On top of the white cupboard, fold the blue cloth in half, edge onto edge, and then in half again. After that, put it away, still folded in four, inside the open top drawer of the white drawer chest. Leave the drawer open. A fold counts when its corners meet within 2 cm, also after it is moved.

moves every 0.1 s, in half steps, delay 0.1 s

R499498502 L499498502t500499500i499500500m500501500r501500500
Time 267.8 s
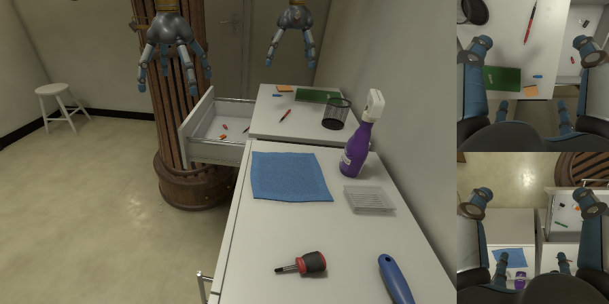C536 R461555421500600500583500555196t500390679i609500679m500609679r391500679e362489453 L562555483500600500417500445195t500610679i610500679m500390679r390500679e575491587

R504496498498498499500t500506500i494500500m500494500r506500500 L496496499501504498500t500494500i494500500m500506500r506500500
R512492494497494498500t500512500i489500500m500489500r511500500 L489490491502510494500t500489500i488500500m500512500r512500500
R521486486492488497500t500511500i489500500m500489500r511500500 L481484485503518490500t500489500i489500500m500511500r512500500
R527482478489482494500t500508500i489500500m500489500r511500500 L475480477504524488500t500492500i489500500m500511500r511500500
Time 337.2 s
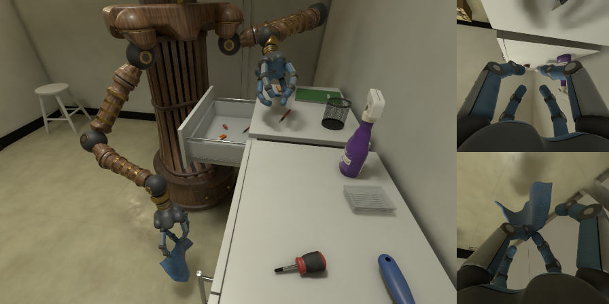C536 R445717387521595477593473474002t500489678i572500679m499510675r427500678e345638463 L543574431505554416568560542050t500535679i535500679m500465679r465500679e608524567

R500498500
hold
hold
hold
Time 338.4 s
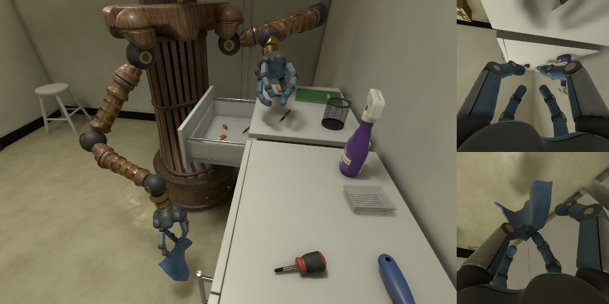C536 R445717387522595477593473475002t500489678i572500679m499510675r428500678e345637463 L543574431505554416568560542050t500535679i535500679m500465679r465500679e608524567

hold
hold
hold
hold
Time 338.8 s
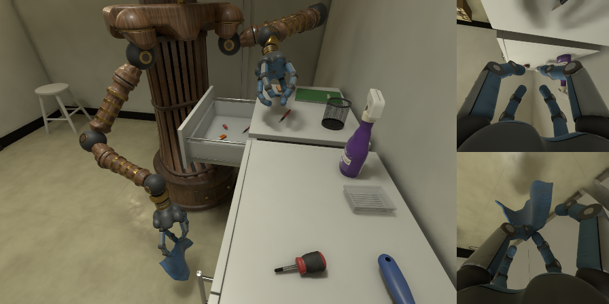C536 R445717387522595477593473475002t500489678i572500679m499510675r428500678e345637463 L543574431505554416568560542050t500535679i535500679m500465679r465500679e608524567

hold
hold
hold
hold
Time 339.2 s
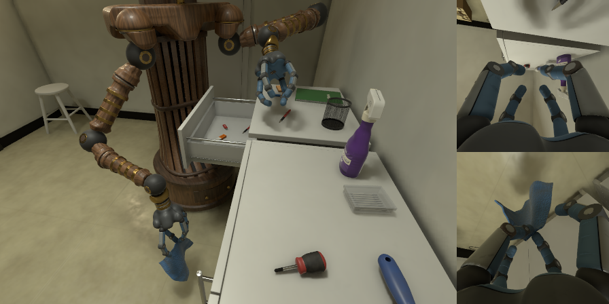C536 R445717387522595477593473475002t500489678i572500679m499510675r428500678e345637463 L543574431505554416568560542050t500535679i535500679m500465679r465500679e608524567

hold
hold
hold
hold
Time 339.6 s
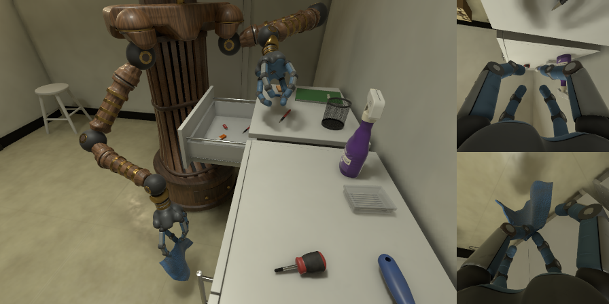C536 R445717387522595477593473475002t500489678i572500679m499510675r428500678e345637463 L543574431505554416568560542050t500535679i535500679m500465679r465500679e608524567

hold
hold
hold
hold
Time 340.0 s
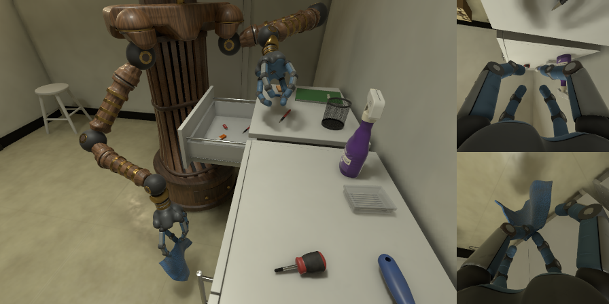C536 R445717387522595477593473475002t500489678i572500679m499510675r428500678e345637463 L543574431505554416568560542050t500535679i535500679m500465679r465500679e608524567

hold
hold
hold
hold
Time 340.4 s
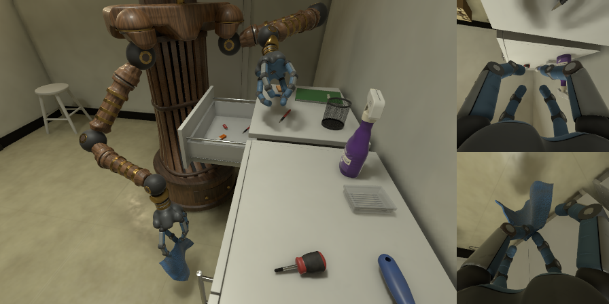C536 R445717387522595477593473475002t500489678i572500679m499510675r428500678e345637463 L543574431505554416568560542050t500535679i535500679m500465679r465500679e608524567

hold
hold
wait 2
R499496502 L500496503
R499490502e501490496 L500492503e501494498
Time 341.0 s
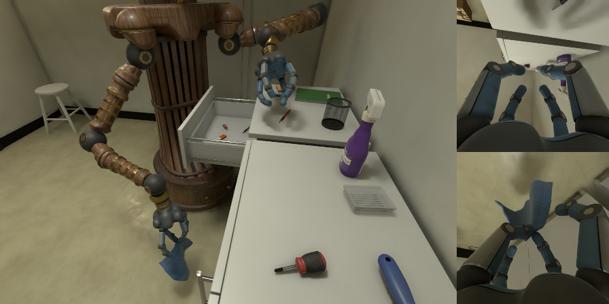C536 R445717387522595477593473475002t500489678i572500679m499510675r428500678e345637463 L543574431505554416568560542050t500535679i535500679m500465679r465500679e608524567

R500482500e502482494 L500484503e501486498
R502476501e502476497 L499476502e500480497
R500470503e502472497 L499470502e500474497
R499462502e502466497 L500462503e501466498
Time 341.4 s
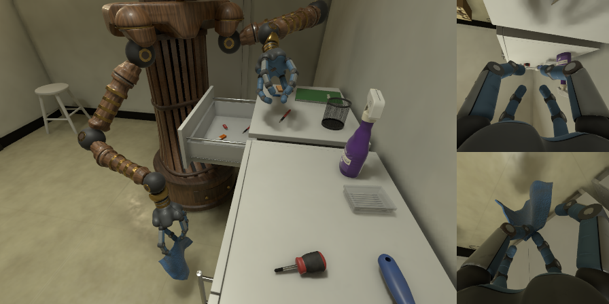C536 R445713387522595477593473475002t500489678i572500679m499510675r428500678e345634462 L543571431505554416568560542050t500535679i535500679m500465679r465500679e608521567

R500456500e502460497 L500456503e500460500
R500450500e502458497 L500450503e498456499
R502450501e502458497 L499450502e498456499
R502456501e502460497 L499456502e500460497
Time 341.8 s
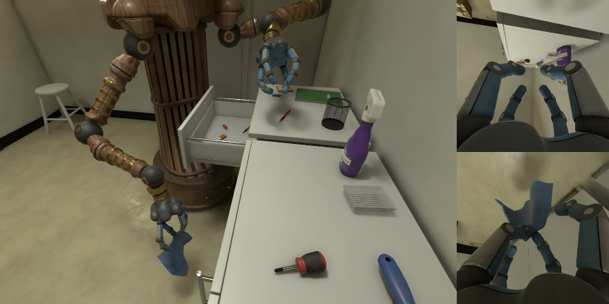C536 R445704387522595477593473475002t500489678i572500679m499510675r428500678e344625462 L543561431505554416568560542050t500535679i535500679m500465679r465500679e608512568

R499460502e504462498 L500460503e501464498
R499458502e501460498 L500458503e501462498
R500456500e502460497 L500456503e501460498
R500458500e504460498 L499460502e500464497
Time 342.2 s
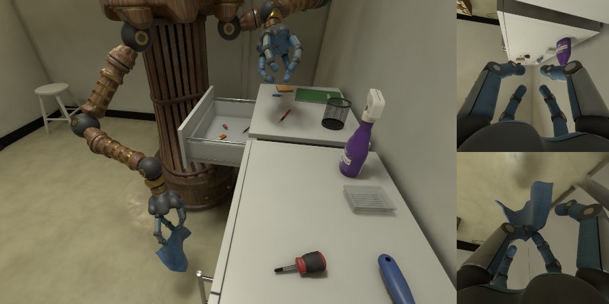C536 R445695387522595477593473475002t500489678i572500679m499510675r428500678e344616462 L543552431505554416568560542050t500535679i535500679m500465679r465500679e608502568

R500460503e504460498 L499460502e500464497
R500460503e504460498 L500460503e501464498
R500458500e502460497 L500458503e501462498
R500458500e502460497 L500458503e500462497
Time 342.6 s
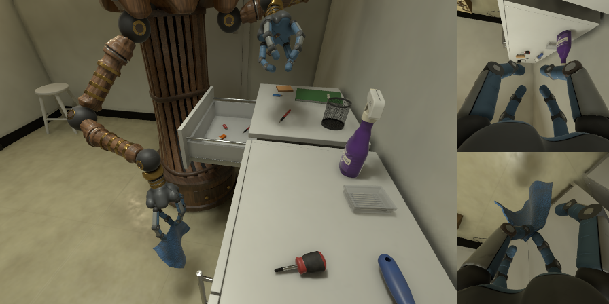C536 R445686387522595477593473475002t500489678i572500679m499510675r428500678e344607462 L543543431505554416568560542050t500535679i535500679m500465679r465500679e608494568

R499460502e504462498 L499460502e500462497
R499458502e504462498 L500458503e500462497
R499458502e502460497 L500458503e501462498
R502458501e502460497 L500458503e501464498
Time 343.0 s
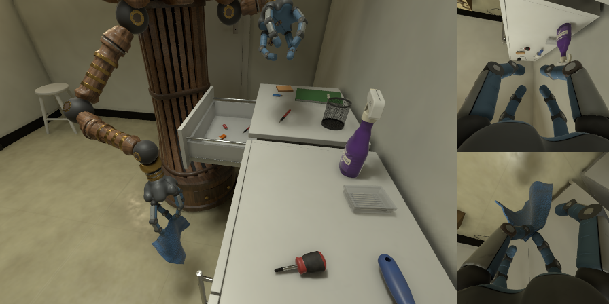C536 R445677387522595477593473475002t500489678i572500679m499510675r428500678e344598462 L543534431505554416568560542050t500535679i535500679m500465679r465500679e608485568

R502460501e504462498 L499460502e500464497
R499460502e504462498 L499462502e500464497
R499458502e502460497 L500458503e501462498
R499458502e502460497 L499458504e501462498
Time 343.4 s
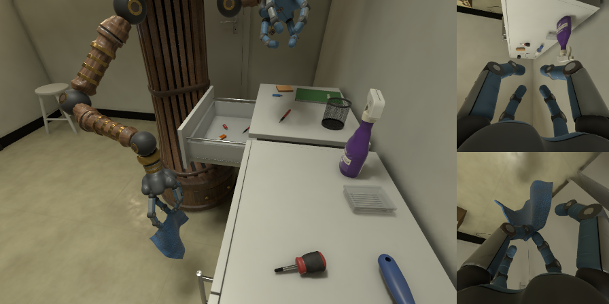C536 R445668387522595477593473475002t500489678i572500679m499510675r428500678e344590462 L543525431505554416568560542050t500535679i535500679m500465679r465500679e608476568

R502458501e504460498 L499458504e501462498
R500456500e504460498 L500458503e500462497
R499458502e504460498 L500460503e500462497
R499460502e502460497 L500460503e500462497
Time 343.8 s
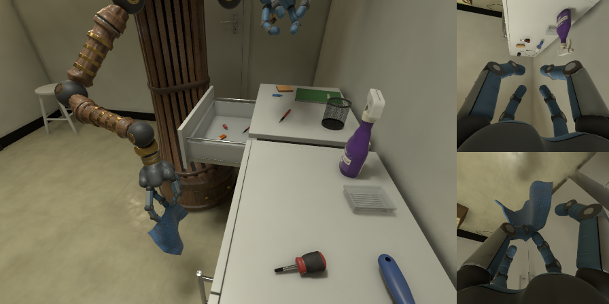C536 R445659387522595477593473475002t500489678i572500679m499510675r428500678e344580462 L543516431505554416568560542050t500535679i535500679m500465679r465500679e608467568

R500460503e502460497 L499460502e500464497
R500458503e502460497 L499458502e500462497
R500458500e504462498 L500458503e500464497
R500460500e504462498 L500460503e501464498
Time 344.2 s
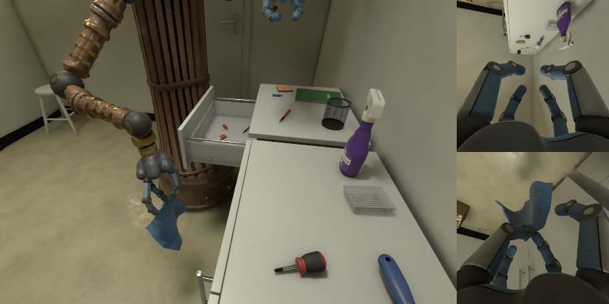C536 R445650387522595477593473475002t500489678i572500679m499510675r428500678e344572462 L543507431505554416568560542050t500535679i535500679m500465679r465500679e608458568

R500458503e502460497 L500460503e501462498
R500458503e502460497 L500458503e500462497
R499458502e504460498 L499458504e500462497
R499462502e504460498 L499460504e501464496
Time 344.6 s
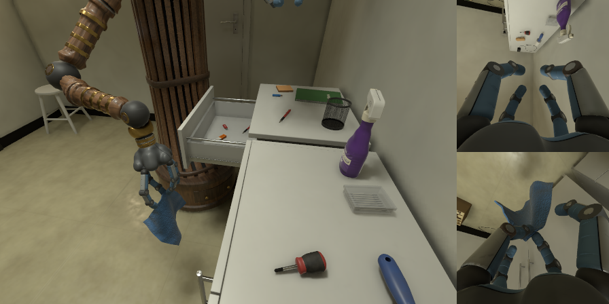C536 R445641387522595477593473475002t500489678i572500679m499510675r428500678e344563462 L543499431505554416568560542050t500535679i535500679m500465679r465500679e608449568

R499466502e506462499 L500466503e502468494
R500472503e507468498 L499474502e502474494
R500480503e505478497 L499482502e501484496
R499488502e504490495 L500490503e501492498
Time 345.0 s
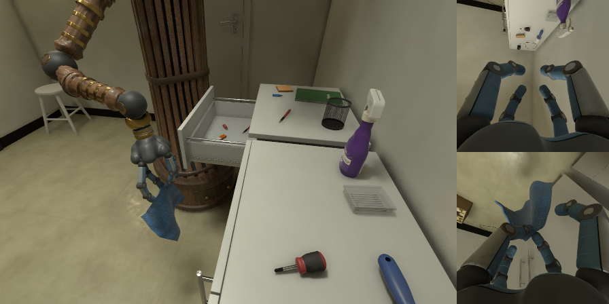C536 R445634387522595477593473475002t500489678i572500679m499510675r428500678e344554462 L543491431505554416568560542050t500535679i535500679m500465679r465500679e608441567

hold
hold
hold
hold
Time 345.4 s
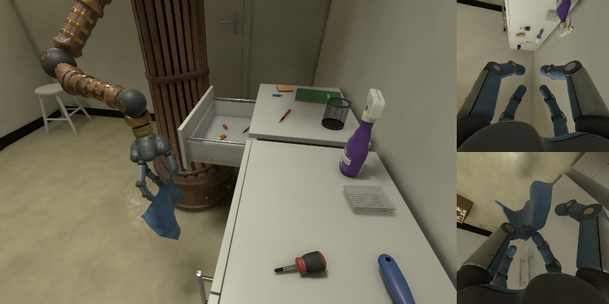C536 R445633387522595477593473475002t500489678i572500679m499510675r428500678e344553462 L543490431505554416568560542050t500535679i535500679m500465679r465500679e608440567

hold
hold
hold
hold
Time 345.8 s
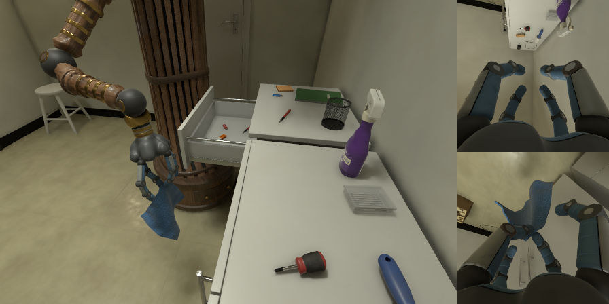C536 R445633387522595477593473475002t500489678i572500679m499510675r428500678e344553462 L543490431505554416568560542050t500535679i535500679m500465679r465500679e608440568

R507480495498496499500 L489518504500494500500
R513462487498490499500 L481542505502488501500
R516444480498484499500 L472566503502482501500e497544426
R523428475498480496500 L466582504503476502500e492546410
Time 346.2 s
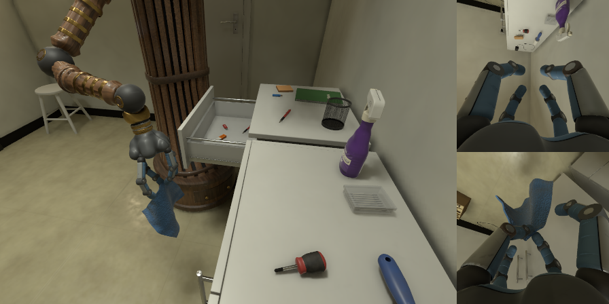C536 R446627385523595478594472480002t500489678i572500679m499510675r428500678e344551460 L541497431510554417565560547050t500535679i535500679m500465679r465500679e609444563

R524420470498478496500 L461588505503476502500
R525418469498476496500m501486491 L461588505504474501500
R529416469498476496500 L462590506504474501500e466558392
R534420470497476498500 L461590507504474501500
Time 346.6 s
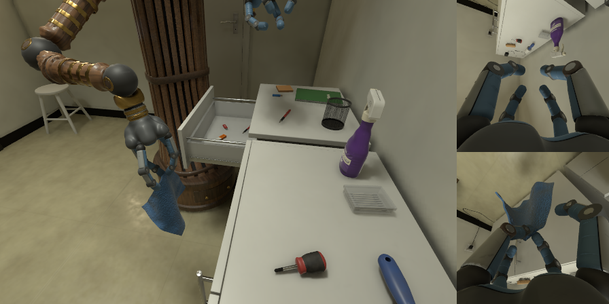C536 R452610378529594481595470497002t500489678i572500679m499510675r428500678e344542450 L533517432524557421554560559050t500535679i535500679m500465679r465500679e605456542

R544430466498474496500 L464588507504474501500
R557440463498476496500e539454441 L464590507504474501500e449574406
R567454464498478496500e553460442 L462592506504474501500e444574413
R576468465498480496500e562472447 L463590504504474501500e441578423
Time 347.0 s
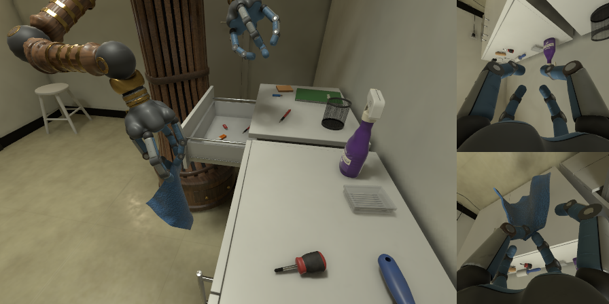C536 R463596370534593486593468515002t500489678i572500679m499510675r428500678e349532437 L525537433538559429541558570050t500535679i535500679m500465679r465500679e595471521

R579482468498482496500e570482450 L463590504504476501500e440582435
R579486468498484496500e573484456 L464588507504476501500e438582443
R571490472498486496500e568486465 L464586507503474502500e437580450
R562492480498488496500e562488473 L465584506503476502500e440578460
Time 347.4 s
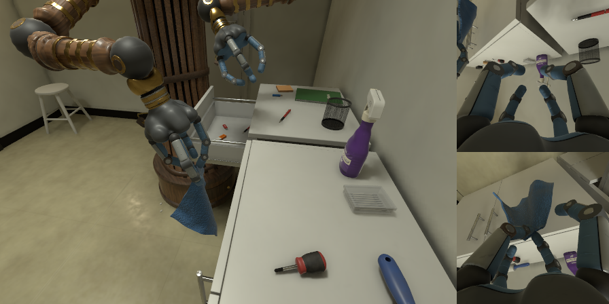C536 R480592361538592491590465528002t500489678i572500679m499510675r428500678e363527426 L518558434550562439526556578050t500535679i535500679m500465679r465500679e582489506

R555498485500492497500e556492478 L469574506503480502500e445564472
R555502492500494497500 L475562506503484502500
R555504495500494497500 L482546504502488501500
R555504498500494497500 L488532503502490501500
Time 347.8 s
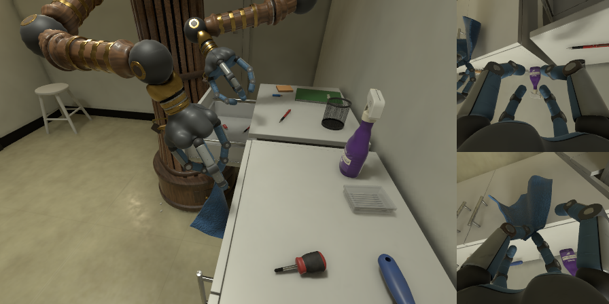C536 R493593358541591494587464534002t500490678i572500679m498511675r428500678e376524420 L511574435558564449513555583050t500535679i535500679m500465679r465500679e569504499

R556504501500494497500 L493516502
R556504501501494498500
R556502503500494500500
R555500508497494500500e554490489
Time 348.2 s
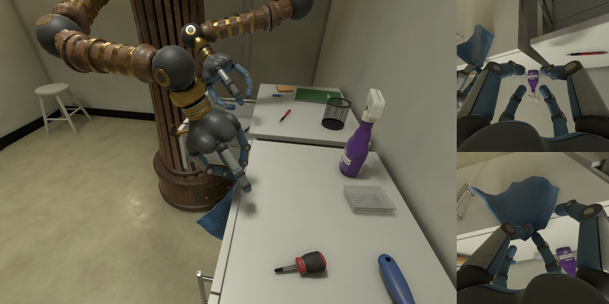C536 R506594357542591498584462538002t500490678i572500679m498511675r428500678e388524417 L510577435559564451510554583050t500535679i535500679m500465679r465500679e566509498

R555500511498494499500e552490492
R555500511498494499500e555492495
R556500513497494500500
R555498518497494500500
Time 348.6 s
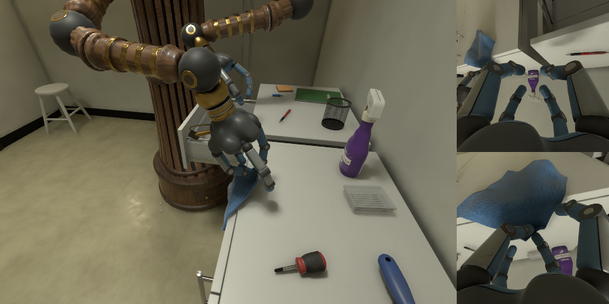C536 R518595359542591499582462542002t500490678i572500679m498511675r428500678e399522415 L510577435559564451510554583050t500535679i535500679m500465679r465500679e566508498

R554498519498496499500
R552498521498496499500
R551498525498494499500
R552498528e547492502
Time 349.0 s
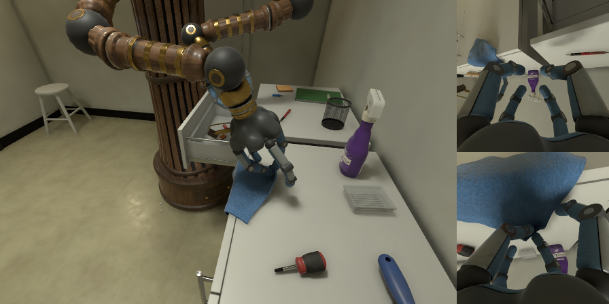C536 R530595362542591500581463546002t500490678i572500679m498511675r428500678e409521415 L510577435559564451510554583050t500535679i535500679m500465679r465500679e566508498

R549500531497498500500
R547498534497496500500
R544498537498496499500
R544498537498498499500
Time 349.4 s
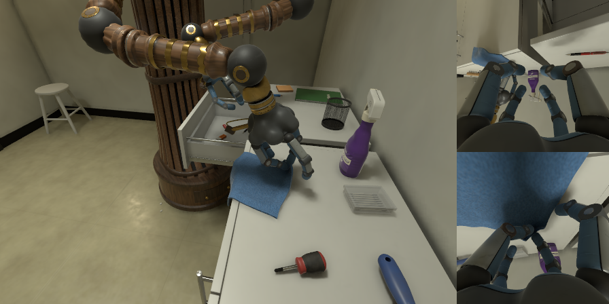C536 R541595369542591500579463549002t500490678i572500679m498511675r428500678e417520416 L510577435559564451510554583050t500535679i535500679m500465679r465500679e566509498

R544500537498498499500
R543498539500496500500e542494508
R542498538500496500500e543490506
R543498536
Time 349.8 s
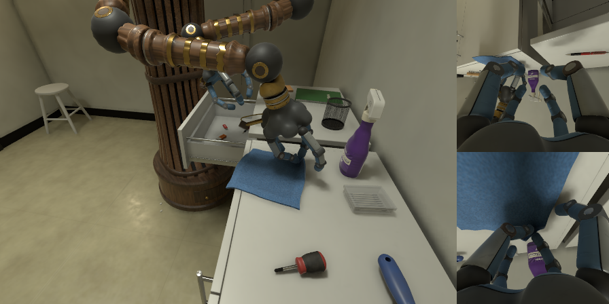C536 R551595377542591501578463551002t500490678i572500679m498511675r428500678e424520417 L510577435559564451510554583050t500535679i535500679m500465679r465500679e566508498

R535500533498498499500
R526498525
R514496514500498500500
hold
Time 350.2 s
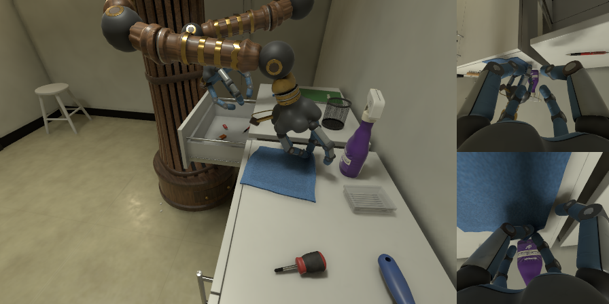C536 R558596382543590501577463552002t500490678i572500679m498511675r428500678e430520419 L510577435559564451510554583050t500535679i535500679m500465679r465500679e566508498

R499498502
hold
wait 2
R499498504
hold
